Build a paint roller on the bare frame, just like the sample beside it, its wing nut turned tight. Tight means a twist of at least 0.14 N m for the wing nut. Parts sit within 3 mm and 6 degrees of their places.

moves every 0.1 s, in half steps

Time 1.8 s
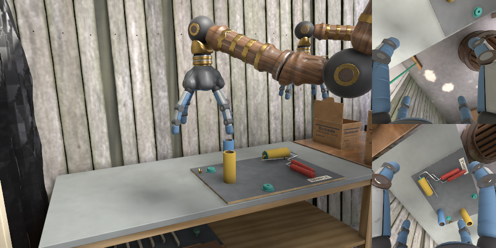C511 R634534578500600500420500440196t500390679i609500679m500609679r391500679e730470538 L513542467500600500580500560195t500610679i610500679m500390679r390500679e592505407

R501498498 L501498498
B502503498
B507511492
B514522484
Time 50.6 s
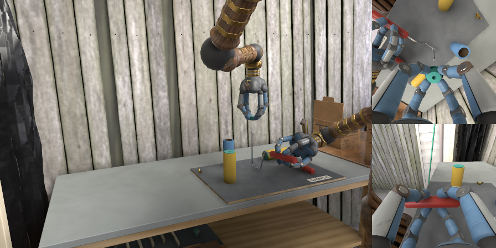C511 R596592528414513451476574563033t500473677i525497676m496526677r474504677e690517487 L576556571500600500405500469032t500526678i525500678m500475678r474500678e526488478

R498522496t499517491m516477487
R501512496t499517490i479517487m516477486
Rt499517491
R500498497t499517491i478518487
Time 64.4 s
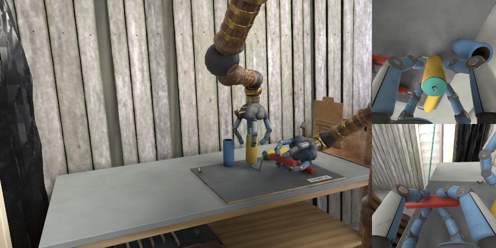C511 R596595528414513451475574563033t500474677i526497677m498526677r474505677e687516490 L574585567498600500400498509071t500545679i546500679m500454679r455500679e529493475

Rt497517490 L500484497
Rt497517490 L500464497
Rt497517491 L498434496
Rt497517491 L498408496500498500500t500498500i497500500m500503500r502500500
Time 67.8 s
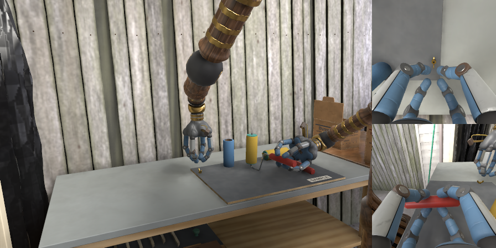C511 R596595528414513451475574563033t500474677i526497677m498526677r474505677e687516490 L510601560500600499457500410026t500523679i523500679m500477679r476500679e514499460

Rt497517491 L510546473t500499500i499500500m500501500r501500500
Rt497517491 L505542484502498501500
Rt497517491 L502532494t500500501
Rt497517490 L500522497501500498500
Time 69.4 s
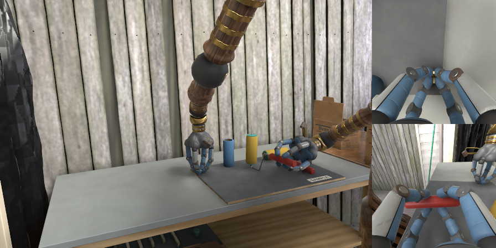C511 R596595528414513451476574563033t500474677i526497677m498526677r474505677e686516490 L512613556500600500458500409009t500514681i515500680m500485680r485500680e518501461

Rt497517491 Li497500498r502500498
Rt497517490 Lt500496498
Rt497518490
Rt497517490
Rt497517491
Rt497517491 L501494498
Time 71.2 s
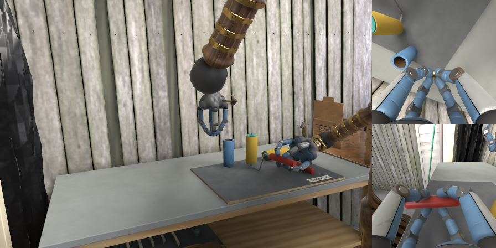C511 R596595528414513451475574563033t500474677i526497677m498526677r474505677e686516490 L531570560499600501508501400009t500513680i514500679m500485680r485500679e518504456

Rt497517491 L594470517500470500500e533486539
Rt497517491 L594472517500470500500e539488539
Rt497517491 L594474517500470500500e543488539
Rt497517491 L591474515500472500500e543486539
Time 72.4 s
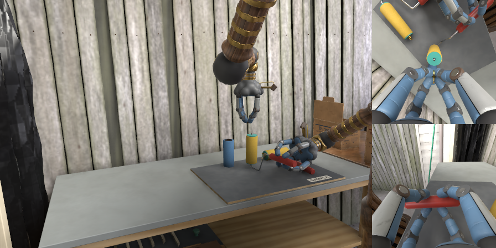C511 R596595528414513451475574563033t500474677i526496677m498526677r474505677e687516490 L569559569499600500549501413009t500513680i514500679m500485680r485500679e535499470

Rt497517491
Rt497517491
Rt497517491 L497500498
Rt497517491
Rt497517491 L498498496500498500500
Rt497517491
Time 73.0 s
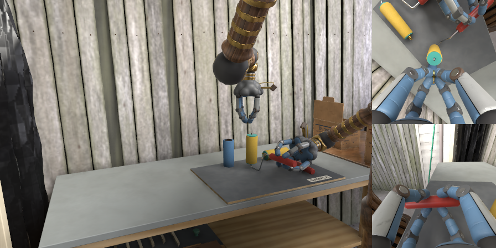C511 R596595528414513451475574563033t500474677i526496677m498526677r474505677e687516490 L569559569499600500549501413009t500513680i514500679m500485680r485500679e535499470

Rt497517490
Rt497517490 L500500497
Rt497517491 L505508494
Rt497517491 L513520492
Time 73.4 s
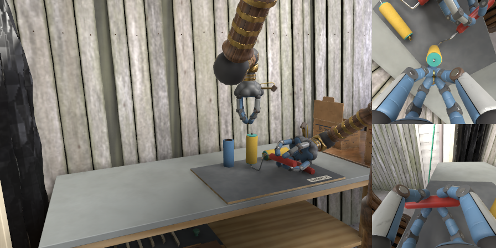C511 R596595528414513451475574563033t500474677i526496677m498526677r474505677e687516490 L570561568499600500550501413009t500513680i514500679m500485680r485500679e535499470

Rt497517491 L519536491
Rt497517491 L520546490
Rt497517491 L514536491502498501500
Rt497517491 L504520495502496501500
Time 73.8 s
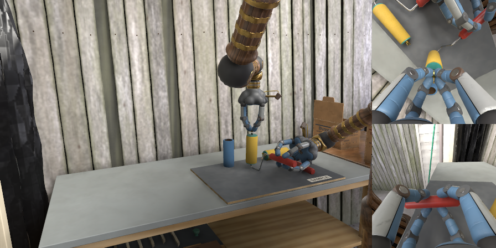C511 R596595528414513451475574563033t500474677i526496677m498526677r474505677e687516490 L574569567498600500550501413009t500513680i514500679m500485680r485500679e538501469

Rt497517491 L498510496501490498500
Rt497517491 L498506496501482498500
Rt497517490 L498506496502476501500
Rt497517490 L500506497502474501500
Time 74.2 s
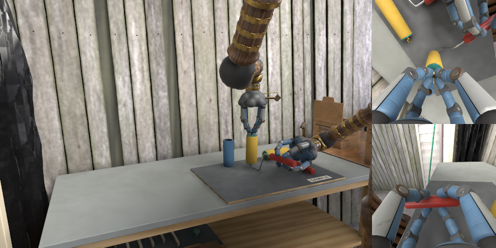C511 R596595528414513451475574563033t500474677i526496677m498526677r474505677e686516490 L574571567498600500560501420009t500513680i514500679m500485680r485500679e539502468

Rt497517490 L500506497500480500500
Rt497517490 L500504497500486500500
Rt497517491
Rt497517491
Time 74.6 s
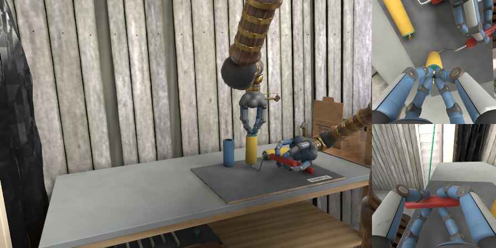C511 R596595528414513451475574563033t500474677i526497677m498526677r474505677e686516490 L574572567498600500569502428008t500513680i514500679m501486679r486500679e541503468

Rt497517491
Rt497517491
Rt497517491 L500498497
Rt497517490 Lm498503499r502500499
Rt497517490
Rt497517491
Rt497517491 Lt500497499i498500499r501500499
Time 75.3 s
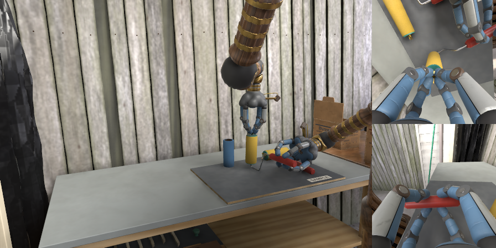C511 R596595528414513451475574563033t500474677i526497677m498526677r474505677e686516490 L574572567498600500569502428008t500513680i514500679m501486680r486500679e541503468

Rt497517491 L497500498500530500500t500499499i499500499m499501499
Rt497517491 L497502498498570499500t500500499i501500500m500499500r499500500
Rt497517490 L498504496498592499500t500501500
Rt497517490 L498502496498600499500t500502500i502501500m501498500r498499500
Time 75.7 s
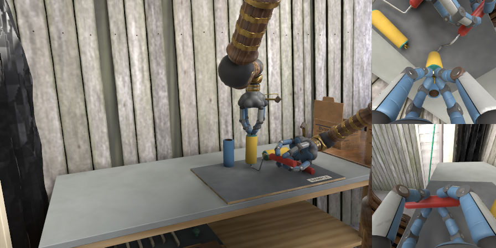C511 R596595528414513451475574563033t500474677i526497677m498526677r475505677e686516490 L574572567498600500540501409009t500514680i515499679m500485679r485501679e538501469

Rt497517491 L497500498498602499500t500503500i502501500m500497500r497499500e473478517
Rt497517491 L498500499497602500500t500504500i504501500m500495500r496499500
Rt497517491 L500500497499602502500i504502500m500496500r496498500
Rt497517490 L500498497498602499500i504502500m500498500r496498500
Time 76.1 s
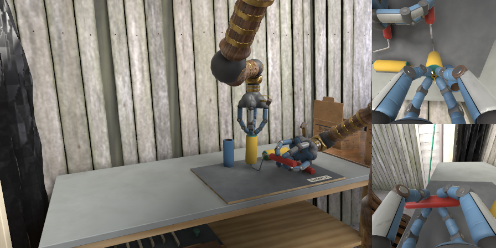C511 R596595528414513451475574563033t500474677i526496677m498526677r474505677e686516490 L574572567498600500464499407017t500518680i518499679m500482679r482501679e532498471

Rt497517490 L498496496498602499500
Rt497517491 L497496498498602499500i502502500e476474519
Rt497517491 L500498497497602500500r499498500
Rt497517491 L498498499499602502500i500502499r500498500
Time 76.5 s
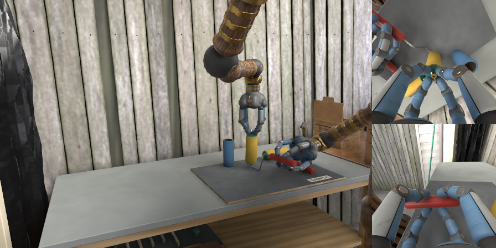C511 R596595528414513451475574563033t500474677i526496677m498526677r474505677e686516490 L574572567498600500405498469019t500519680i523500680m500480679r478500679e527493474

Rt497517491 L500498497498602499500i498502499r501498500
Rt497517491 L500498497498602499500r502498500e480470520
Rt497517491 L500496497498602499500i497501500
Rt497517491 L498498496497602500500r503499500
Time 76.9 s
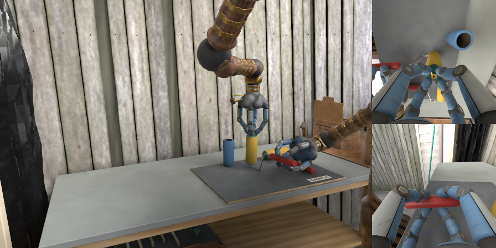C511 R596595528414512451475574563033t500474677i526496677m498526677r474505677e686516490 L574572567498600500411498545019t500519680i522501680m500480679r478499679e522488477

Rt497517491 L498498496497600500500i496501499r503499499
Rt497517490 L500496497498598499500
Rt497517490 L500498497498598499500r503499499e487472518
Rt497517490 L500498497500598500500i497500499r504499499
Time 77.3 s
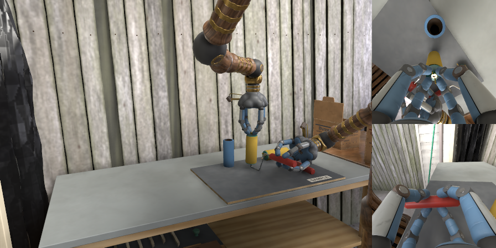C511 R596595528414513451475574563033t500474677i526496677m498526677r474505677e687516490 L574572567498600500458499591019t500519680i521502680m500480679r479499680e519482480

Rt497517491 L498498496498596499500
Rt497517491 L498498496498596499500i496499498r504499498
Rt497517491 L497490498500566500500
Rt497517490 L500472497500492500500
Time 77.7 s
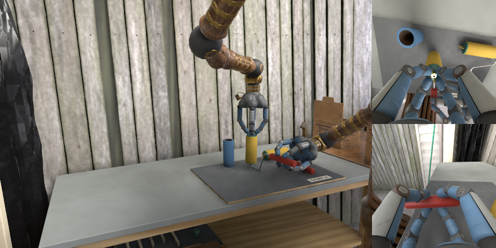C511 R596595528414513451475574563033t500474677i526496677m498526677r474505677e687516490 L574572567498600501531500595019t500519680i519500679m500480679r481499679e517478482

Rt497517490 L500460497500430500500
Rt497517490 L500472497501406498500i500500501r500500499
Rt497517491 L498492496503402500500i501500501m500501500r499501501
Rt497517491 L500500497503402500500t500500499
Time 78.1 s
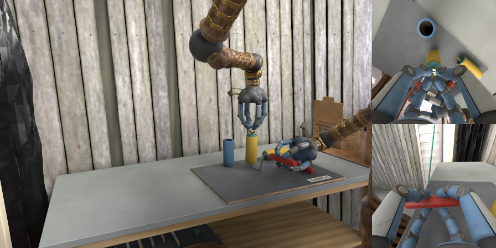C511 R596595528414513451475574563033t500474677i526496677m498526677r474505677e687516490 L573566567498600501469499595019t500519680i518500679m500480679r482499678e517482480

Rt497517491 L501500496500402500500
Rt497517491 L501498496500400500500r500501500
Rt497517491 L500498497502398501500
Rt497517490 L500500497502398501500
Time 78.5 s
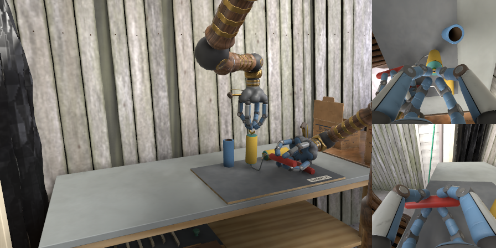C511 R596595528414513451475574563033t500474677i526496677m498526677r474505677e687516490 L574566567499600500411499546018t500519679i518500679m500481679r482500679e522488477

Rt497517490 L500500497503398500500
Rt497517491 L498498496503398500500t500499500e522518491
Rt497517491 L498498496502396501500
Rt497517491 L500498497502396501500
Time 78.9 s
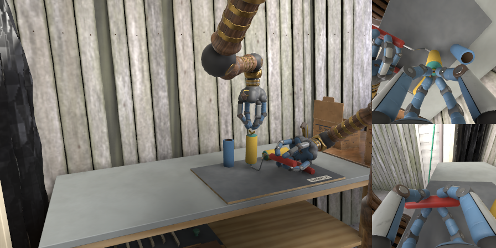C511 R596595528414513451475574563033t500474677i526497677m498526677r474505677e686516490 L574566567499600500402499479018t500518679i518500679m500481679r482500679e527493474

Rt497517491 L500500497503398500500
Rt497517490 L500506497503398500500
Rt497517490 L500524497502398501500
Rt497517491 L498536496502418501500e525512496
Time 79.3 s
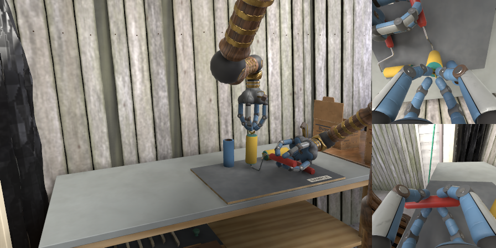C511 R596595528414513451475574563033t500474677i526497677m498526677r474505677e686516490 L574569567499600500455499411017t500518679i519501679m500481679r483499678e534498471

Rt497517491 L499528494500494500500
Rt497517491 L498512499500568500500i499500499
Rt497517490 L497498500500600500500
Rt497517491 L498498496500604500500i498500499
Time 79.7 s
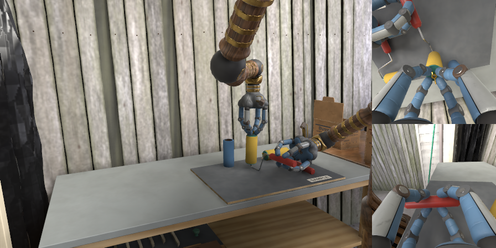C511 R596595528414513451475574563033t500474677i526496677m498526677r474505677e686516490 L574573567498600500430499428017t500518679i519500679m500481679r482501679e532497471

Rt497517491 L498496496498604499500r500498501e474474518
Rt497517491 L500498497497604500500
Rt497517491 L498498499497602500500i498501499
Rt497517491 L500498497498602499500r501498500
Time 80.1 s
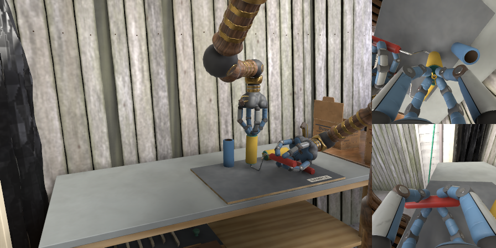C511 R596595528414513451475574563033t500474677i526496677m498526677r474505677e686516490 L574573567498600500400498500017t500518679i519499679m500481679r481501680e527493474

Rt497517491 L498496496498602499500i498502499
Rt497517491 L498496496500600500500r501498499e479470522
Rt497517491 L498498499500598500500
Rt497517491 L497498498497598500500r502498499
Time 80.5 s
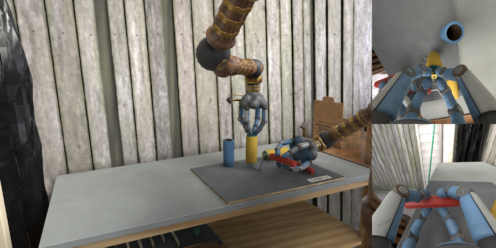C511 R596595528413513451475574563033t500474677i526496677m498526677r474505677e687516490 L574573567498600501428498570017t500518679i518500679m500481679r481500679e522487477

Rt497517490 L500496497497598500500
Rt497517490 L500496497498598499500r502498499
Rt497518490 L502496497498600499500e478446533
Rt497517491 L501496496498604499500e471408553
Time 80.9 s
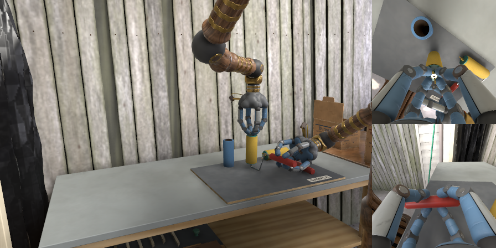C511 R596595528414513451475574563033t500474677i526496677m498526677r474505677e687516490 L574573567498600500496499600017t500518679i518500679m500481679r482500679e518479482

Rt497517491 L495492496498584499500e479408552
Rt497517491 L497472498498506499500e492482507
Rt497517491 L500458497501432498500r501499499e508554469
Rt497517490 L496472495501402498500e517562467
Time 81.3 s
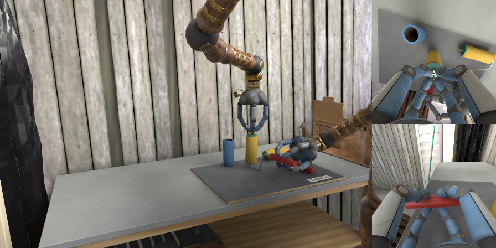C511 R596595528414513451475574563033t500474677i526496677m498526677r474505677e687516490 L574568567498600500507500600017t500518679i517501678m500481679r483498678e515474484

Rt497517490 L496490495501398498500i500500501r499501500e519540481
Rt497517491 L500500497502398501500i501499501
Rt497517491 L500500497502398501500r499501501
Rt497517491 L500500497502400501500
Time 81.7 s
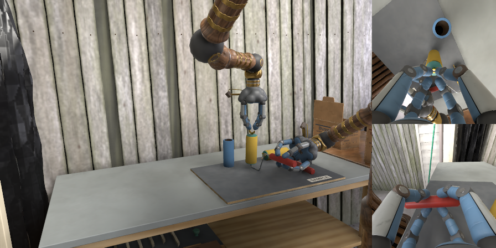C511 R596595528414513451475574563033t500474677i526496677m498526677r474505677e687516490 L574567567499600500435499576017t500518679i518500679m500481679r482499679e518482480

Rt497517490 L498498499502400501500
Rt497517490 L500498497503400500500e519520491
Rt497517491 L498498496503400500500
Rt497517491 L498500496502426501500
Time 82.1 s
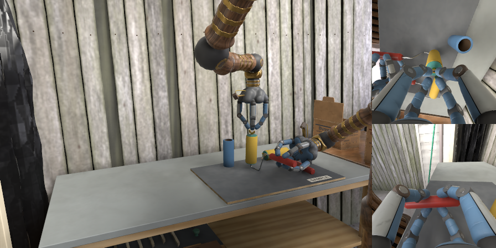C511 R596595528414513451475574563033t500474677i526496677m498526677r474505677e686516490 L574567567499600500400499509017t500518679i518500679m500481679r482500679e522488477

Rt497517491 L500500497500468500500
Rt497517491
Rt497517491
Rt497517490 L498498496502500501500
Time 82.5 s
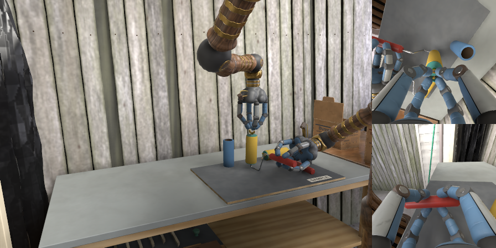C511 R596595528414513451475574563033t500474677i526496677m498526677r474505677e686516490 L574567567499600500400499494017t500518679i518500679m500481679r482500679e523489476

Rt497517490 L498498496502472501500
Rt497517490 L500498497500432500500
Rt497517491 L500498497501408498500
Rt497517491 L500498497503400500500e522518491
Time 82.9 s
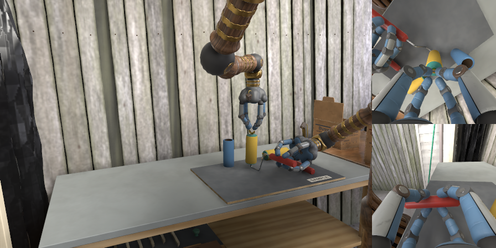C511 R596595528414513451475574563033t500474677i526496677m498526677r474505677e686516490 L574567567499600500412499452017t500518679i518500679m500481679r482500679e526492474

Rt497517491 L500498497502398501500
Rt497517491 L500498497502398501500
Rt497517491 L498500496503400500500
Rt497517491 L500500497503400500500
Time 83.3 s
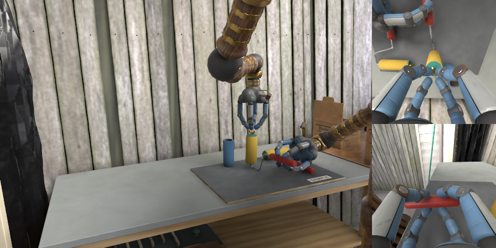C511 R596595528414513451475574563033t500474677i526496677m498526677r474505677e686516490 L574567567499600500471500404017t500518679i518500679m500481679r482500679e531497471

Rt497517490 L500498497503398500500e524512495
Rt497517490 L500498497502400501500
Rt497517491 L498498496502400501500
Rt497517491 L500498497503400500500
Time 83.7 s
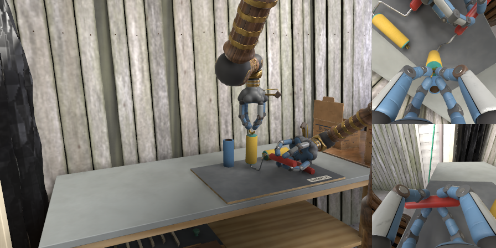C511 R596595528414513451475574563033t500474677i526496677m498526677r474505677e686516490 L574567567499600500538500407017t500518679i518500679m500481679r482500679e537500469

Rt497517491 L500502497503400500500
Rt497517491 L498520496502398501500e525508496
Rt497517491 L498538496502408501500e522506497
Rt497517491 L500528497502478501500
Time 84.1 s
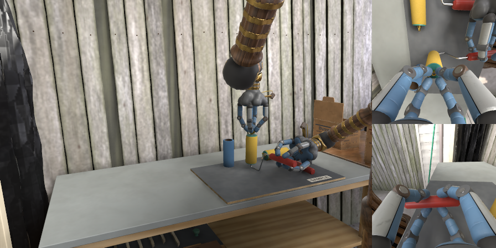C511 R596595528414513451475574563033t500474677i526496677m498526677r474505677e686516490 L574571567498600500594501467017t500518679i518500679m500481679r482500679e543503467

Rt497517490 L500510497500558500500
Rt497517490 L497498498500594500500
Rt497517490 L497498498500602500500
Rt497517491 L498498499498602499500e474482515
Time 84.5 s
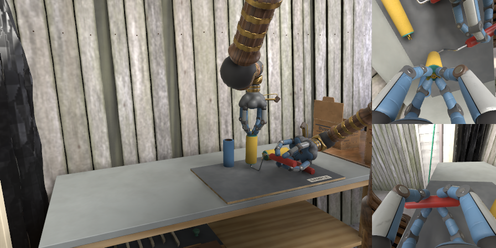C511 R596595528414513451475574563033t500474677i526496677m498526677r475505677e686516490 L574573567498600500561502421018t500518679i518500679m499481679r482500679e539502468

Rt497517491 L500498497498602499500m501501499
Rt497517491 L497498498498600499500
Rt497517491 L500498497497600500500e477478518
Rt497517490 L500498497497602500500
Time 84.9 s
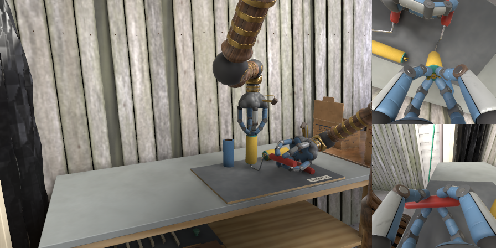C511 R596595528414513451475574563033t500474677i526496677m498526677r474505677e687516490 L574573567498600500497500400018t500519679i518500679m499481679r482500679e534499470

Rt497517491 L500498497498602499500
Rt497517491 L500496497498600499500
Rt497517491 L498496496498600499500e477472518
Rt497517490 L498498496498602499500m502502499
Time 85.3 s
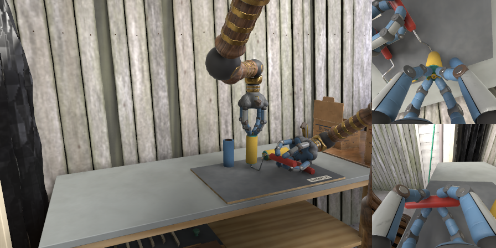C511 R596595528414513451475574563033t500474677i526496677m498526677r474505677e686516490 L574573567498600500428499431018t500519679i518500679m499481679r482500679e528495473

Rt497517490 L497498498499602502500
Rt497517490 L500498497499600502500t500499499
Rt497517490 L500496497498600499500e482472521
Rt497517491 L500496497498600499500
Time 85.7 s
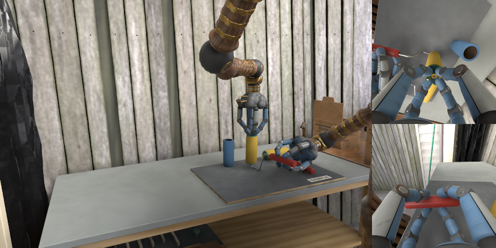C511 R596595528414513451475574563033t500474677i526496677m498526677r474505677e686516490 L574573567498600501401498511017t500518679i518500679m500482678r482500679e524489476

Rt497517491 L498498496497600500500
Rt497517491 L500498497497602500500
Rt497517491 L500496497498602499500m502501500
Rt497517491 L498496496498600499500e486470519
